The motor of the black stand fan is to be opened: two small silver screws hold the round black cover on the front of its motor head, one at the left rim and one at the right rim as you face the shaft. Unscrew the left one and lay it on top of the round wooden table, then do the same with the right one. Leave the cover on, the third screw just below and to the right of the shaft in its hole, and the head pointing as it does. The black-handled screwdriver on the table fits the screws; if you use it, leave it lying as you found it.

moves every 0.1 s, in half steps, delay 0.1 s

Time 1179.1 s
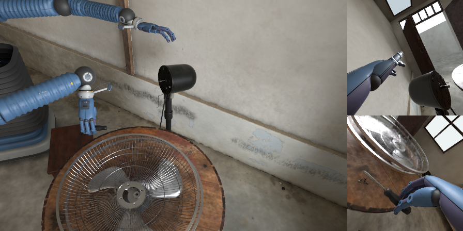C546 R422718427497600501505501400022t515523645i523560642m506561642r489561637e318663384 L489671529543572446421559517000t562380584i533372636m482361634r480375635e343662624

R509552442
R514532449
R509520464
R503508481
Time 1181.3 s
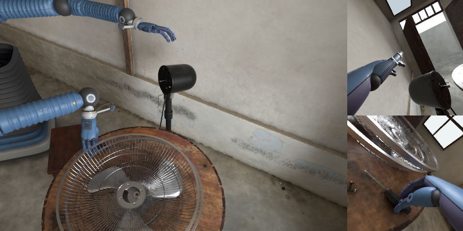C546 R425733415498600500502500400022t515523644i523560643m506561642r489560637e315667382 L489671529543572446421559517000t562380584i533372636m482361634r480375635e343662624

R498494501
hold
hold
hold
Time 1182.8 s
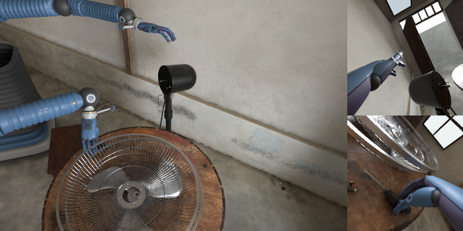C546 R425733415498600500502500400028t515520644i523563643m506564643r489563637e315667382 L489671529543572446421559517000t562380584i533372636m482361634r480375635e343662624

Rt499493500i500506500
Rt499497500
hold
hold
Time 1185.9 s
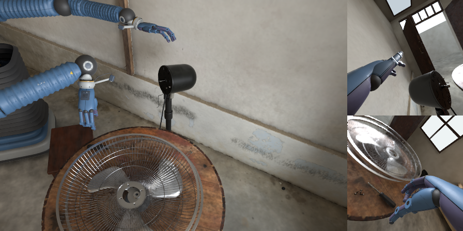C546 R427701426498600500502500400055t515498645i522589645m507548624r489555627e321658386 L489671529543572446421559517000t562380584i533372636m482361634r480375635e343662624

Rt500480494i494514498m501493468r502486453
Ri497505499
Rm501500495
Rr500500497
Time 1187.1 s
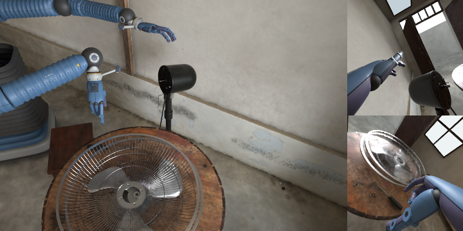C546 R437696434502600500512500401056t515492643i515592642m507534580r491531571e328655391 L489671529543572446421559517000t562380584i533372636m482361634r480375635e343662624

R542480534500486494500t500506500i500489500e534486531
R542484534500486494500i500489500e534490531
R542486534501486493500i500489500e532490530
R543488536501486493500t500506499i500489500
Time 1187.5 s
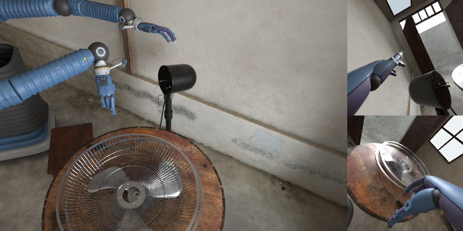C546 R447693441506600501521499402044t515497643i515578642m507534580r491531571e333651397 L490671529543572446421559517000t562380584i533372636m482361634r480375635e343662624

R542488534500486494500t500506501i500489500
R542488534500486494500t499508501i499489500
R542488534500486494500t499510501i499489500
R543488536500486494500t499511501i500495500
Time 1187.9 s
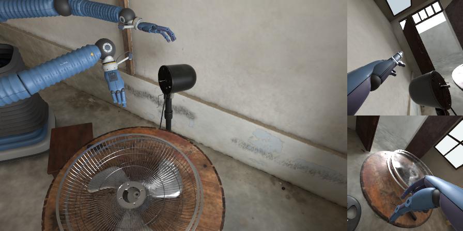C546 R457691448510600502531499405030t515504643i515564642m507535580r491531571e339649402 L489671529543572446421559517000t562380584i533372636m482361634r480375635e343662624

R543488536500486494500t499512501i500496500e529492533
R542488534500484494500t499512501e529490533
R542488534500484494500t499512500i500498500
R542490534498486494500t499511500m500498501
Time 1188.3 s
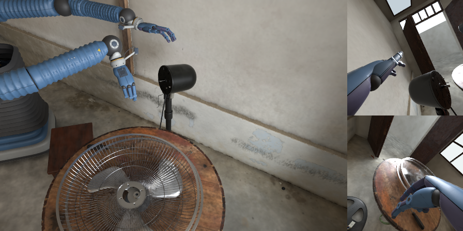C546 R467690455513599503542497409018t516515645i515559643m507536580r491531571e344647408 L490671529543572446421559517000t562380584i533372636m482361634r480375635e343662624

R544494534498486494500t499502500i501496499m500498500r500500499
R546496533498486494500t498500500i500499500m500498501r500501500
R545496531500488496500t498503500r500500501e529498540
R545498531500488496500t498504500r500500501
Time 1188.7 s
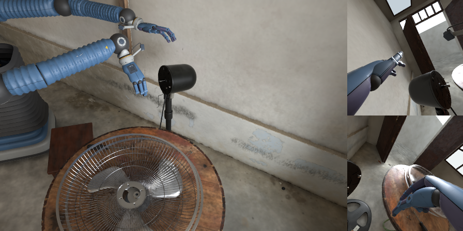C546 R477690462516599503551494414014t516518645i515557642m506536580r491532570e350647415 L490671529543572446421559517000t562380584i533372636m482361634r480375635e343662624

R545498531498488494500i500501500
R547502530498488494500t499504500
R546504528498488496500t499504500
R544502527498490496500
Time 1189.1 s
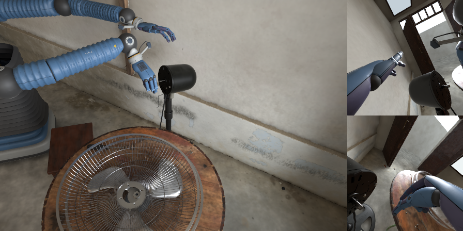C546 R488691469518598503558492419012t516520645i515558642m506536580r491531571e355646423 L489671529543572446421559517000t562380584i533372636m482361634r480375635e343662624

R539500525498492496500t499504500e530508546
R535500522t499500500i500499500e528506547
R530500520501498497500t498503500i500496499m500498498r500500497e526510543
R524500516t498500500i499500500m500498501r500500499e522510538
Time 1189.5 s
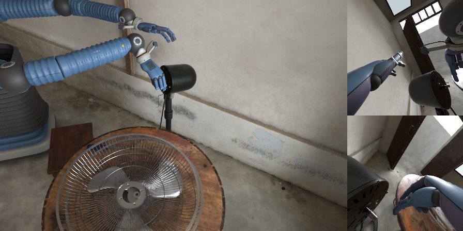C546 R497692473519598504562491422011t517521645i515558642m506536580r491531571e360647431 L489671529543572446421559517000t562380584i533372636m482361634r480375635e343662624

R518498512t498504500
R513496510i500502500
R508498508r500500501
hold
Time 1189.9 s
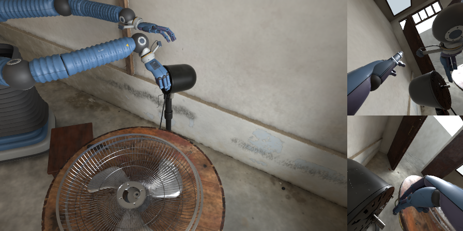C546 R501693476519598504562491422010t516522645i515558642m506536580r491531570e363647436 L489671529543572446421559517000t562380584i533372636m482361634r480375635e343662624

Rt499502500i500496499m500499499r500500499
R497494499t499502499m500499497r500501497
Rm500500497r500500496
Rm500500497r500500496
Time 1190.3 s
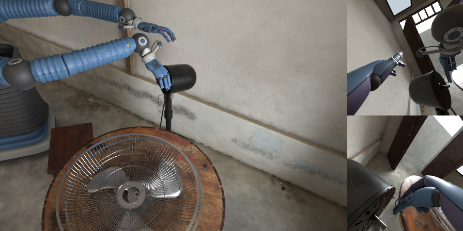C546 R501693476519598504562491422008t516522645i515555641m506536578r491532568e364647437 L489671529543572446421559517000t562380584i533372636m482361634r480375635e343662624

Ri500504501m500498503r500499503
hold
Rr500500504
hold
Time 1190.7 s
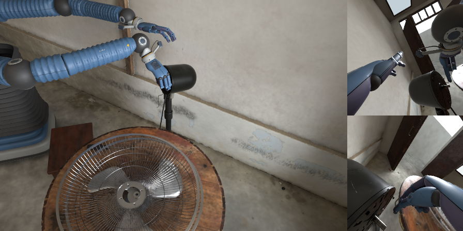C546 R501693476519598504562491422007t516524644i516558642m506535580r491531570e364647437 L490671529543572446421559517000t562380584i533372636m482361634r480375635e343662624

Rt499500499
hold
Rm500500501
R496494502
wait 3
R501494502m500499501
R504496505
R506498508
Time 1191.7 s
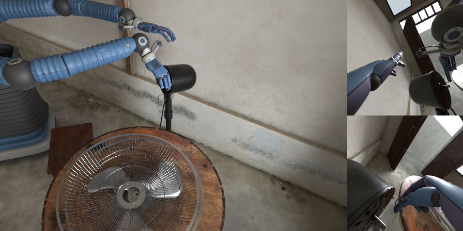C546 R502693476519598504562491422006t517526644i516559642m506535581r491531570e364647437 L489671529543572446421559517000t562380584i533372636m482361634r480375635e343662624

R508498510
R508496510
R506496508
R505496507
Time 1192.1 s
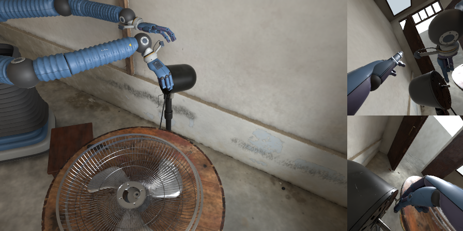C546 R504693477519598504562491422006t517526644i516559642m506535581r491531570e365648440 L490671529543572446421559517000t562380584i533372636m482361634r480375635e343662624

R504494505
R502494504
R500496504
R499496503
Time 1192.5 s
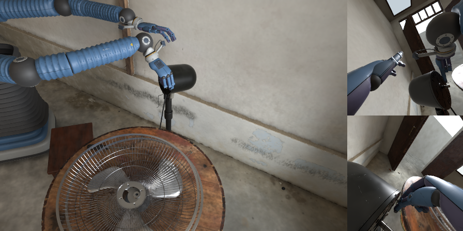C546 R505694478519598504562491422006t517526644i516559642m506535581r491531570e366648442 L490671529543572446421559517000t562380584i533372636m482361634r480375635e343662624

Rt499498498
hold
hold
hold
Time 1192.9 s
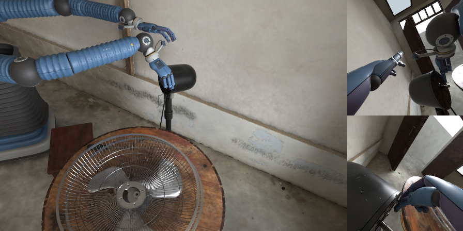C546 R505694478519598504562491422003t517529644i516559642m506535581r491531570e366648442 L490671529543572446421559517000t562380584i533372636m482361634r480375635e343662624

hold
hold
hold
Rt498494499
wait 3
R499494503
hold
hold
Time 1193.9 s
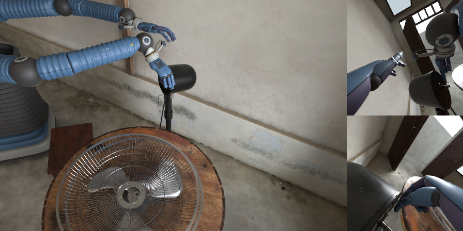C546 R506694479519598504562491422004t517528644i516559642m506535581r491531570e366648442 L490671529543572446421559517000t562380584i533372636m482361634r480375635e343662624

R496496502
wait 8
R499494503
hold
hold
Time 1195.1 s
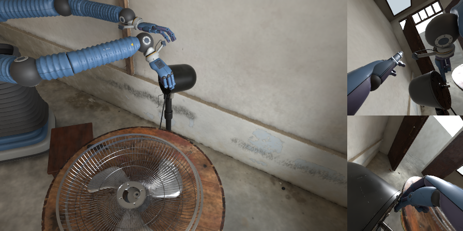C546 R506694479519598504562491422004t517528644i516559642m506535581r491531570e366648443 L490671529543572446421559517000t562380584i533372636m482361634r480375635e343662624

hold
hold
hold
R498496501
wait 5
R499494503
hold
hold
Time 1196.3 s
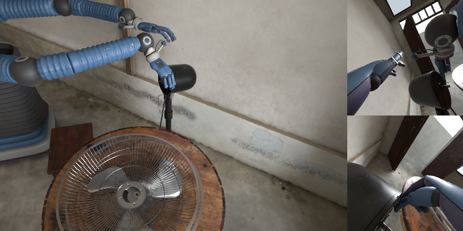C546 R506694479519598504562491422004t517528644i516559642m506535581r491531570e367648443 L490671529543572446421559517000t562380584i533372636m482361634r480375635e343662624

R496496502
Ri499499500
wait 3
R495494504
hold
R495494504
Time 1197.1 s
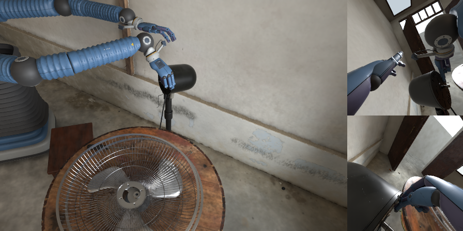C546 R506694479519598504562491422004t517528644i515558642m506535581r491531570e367648443 L490671529543572446421559517000t562380584i533372636m482361634r480375635e343662624

hold
R495496504
hold
hold
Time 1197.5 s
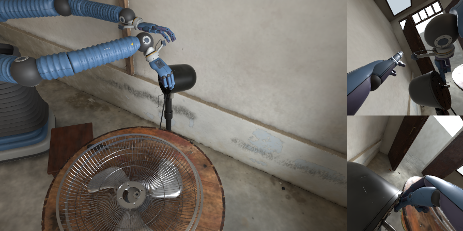C546 R506694480519598504562491422004t517528644i515558642m506535581r491531570e367648443 L490671529543572446421559517000t562380584i533372636m482361634r480375635e343662624

hold
hold
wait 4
R496494502
hold
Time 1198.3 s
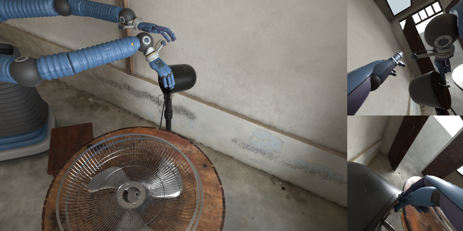C546 R505694480519598504562491422004t517528644i515558642m506535581r491531570e367648443 L490671529543572446421559517000t562380584i533372636m482361634r480375635e343662624

hold
hold
hold
hold
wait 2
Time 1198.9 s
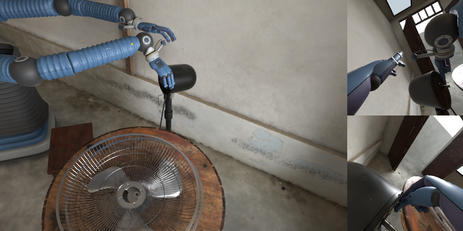C546 R505694480519598504562491422004t517528644i515558642m506535581r491531570e367648443 L490671529543572446421559517000t562380584i533372636m482361634r480375635e343662624

Rt500508499
hold
Rt500508499
Rt500505499
Rt500507500
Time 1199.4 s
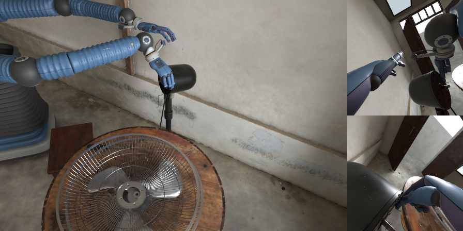C546 R505694480519598504562491422000t518535644i515559643m506535582r491531570e367648443 L490671529543572446421559517000t562380584i533372636m482361634r480375635e343662624

Rt500507500m500500499
hold
Rt500507500
hold
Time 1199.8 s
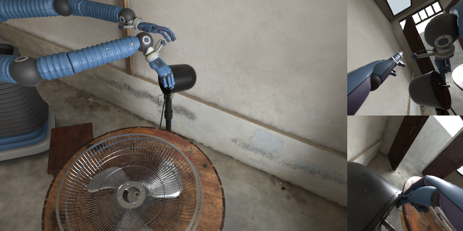C546 R505694480519598504562491422000t518538644i515560643m506535581r491531570e367648443 L489671529543572446421559517000t562380584i533372636m482361634r480375635e343662624

Rt500506499
Rt500503499
hold
hold
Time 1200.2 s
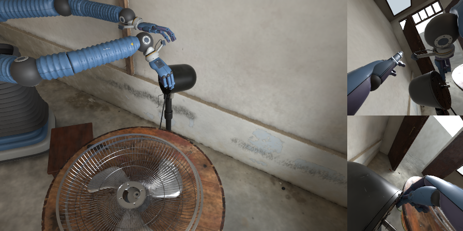C546 R505694480519598504562491422000t518539644i515560643m506535581r491531570e367648443 L490671529543572446421559517000t562380584i533372636m482361634r480375635e343662624

R497496503
hold
Rt500501500
hold
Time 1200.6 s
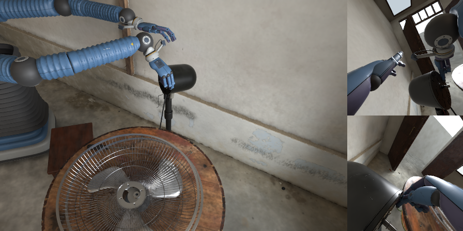C546 R505694480519598504562491422000t518539644i515560643m506535581r491531570e367648443 L489671529543572446421559517000t562380584i533372636m482361634r480375635e343662624

hold
Rt499501500
hold
Rt500502500
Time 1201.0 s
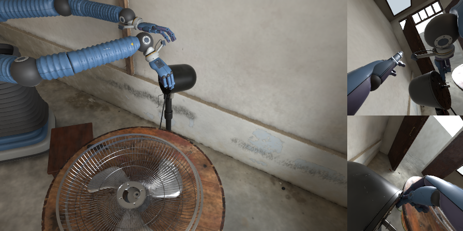C546 R505694480519598504562491422000t518538644i515560643m506535581r491531570e367648443 L490671529543572446421559517000t562380584i533372636m482361634r480375635e343662624

hold
Rt500503500
Rt500503500
R496494500t500504500
hold
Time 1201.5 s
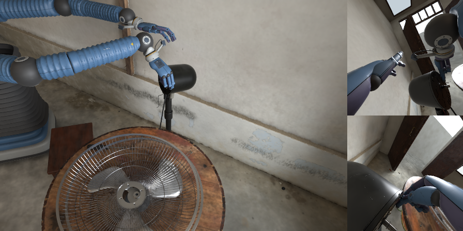C546 R505694480519598504562491422000t518538644i515560643m506535581r491531570e367648443 L490671529543572446421559517000t562380584i533372636m482361634r480375635e343662624

Rt500504499
hold
hold
hold
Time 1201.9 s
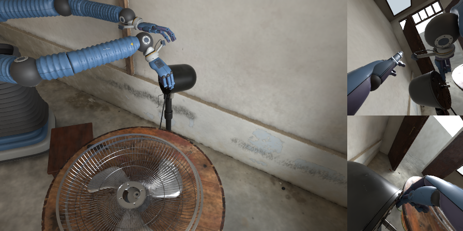C546 R505694480519598504562491422000t518539643i515560643m506535581r491531570e367648443 L490671529543572446421559517000t562380584i533372636m482361634r480375635e343662624

Rt500503500
Rt499502500
hold
hold
hold
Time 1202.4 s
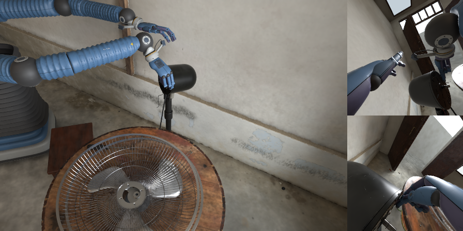C546 R505694480519598504562491422000t518538644i515560643m506535581r491531570e366648443 L490671529543572446421559517000t562380584i533372636m482361634r480375635e343662624

hold
hold
hold
hold
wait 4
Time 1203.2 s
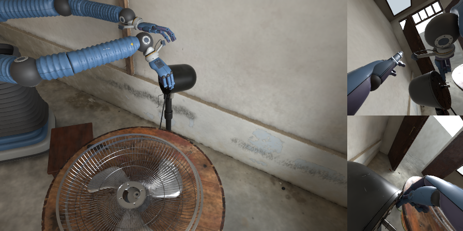C546 R505694480519598504562491422000t518538644i515560643m506535581r491531570e366648443 L490671529543572446421559517000t562380584i533372636m482361634r480375635e343662624

hold
hold
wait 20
R496496502
hold
